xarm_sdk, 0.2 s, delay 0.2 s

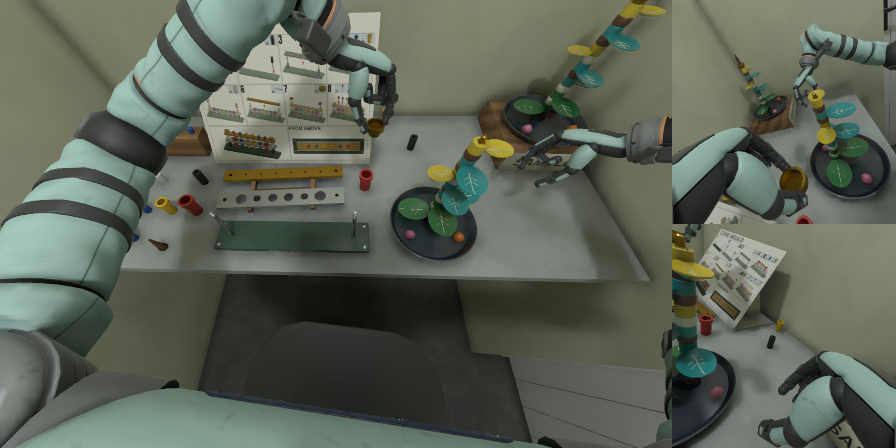R 504 -321 123, -18 38 -91, 90 43 0, 20, tips 12 16 105, 13 62 105, 6 37 62. L 485 -10 229, -26 -18 -95, -56 83 0, 14, tips 13 -21 105, 13 -58 105, 5 -38 53. Base. Camera 180 8 466, 45 8 -89, 12 -99 -3
right.set_servo_cartesian([503.6, -321.3, 123.0, -179.9, -25.1, 115.4])
right.set_gripper_position(214)
right.move_thumb(12.2, 16.5, 104.5)
right.move_index(12.7, 62.2, 105.2)
right.move_middle(5.5, 36.6, 62.5)
left.set_servo_cartesian([484.9, -10.3, 228.7, -179.9, -18.7, -145.7])
left.set_gripper_position(146)
left.move_thumb(12.7, -21.2, 104.7)
left.move_index(13.0, -57.7, 105.3)
left.move_middle(5.1, -37.6, 52.6)
base.move(0.0, 0.0, 0.0)

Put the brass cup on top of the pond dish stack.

right.set_servo_cartesian([503.6, -321.6, 122.6, -179.9, -25.1, 115.4])
right.set_gripper_position(215)
right.move_thumb(12.3, 16.2, 104.5)
right.move_index(12.7, 61.5, 105.2)
right.move_middle(5.5, 36.6, 62.6)
left.set_servo_cartesian([485.6, -119.0, 257.6, -179.8, -16.9, -144.9])
left.set_gripper_position(0)
left.move_thumb(13.7, -34.1, 101.7)
left.move_index(13.9, -45.0, 102.1)
left.move_middle(5.1, -37.1, 53.2)
base.move(0.1, -0.1, 0.0)
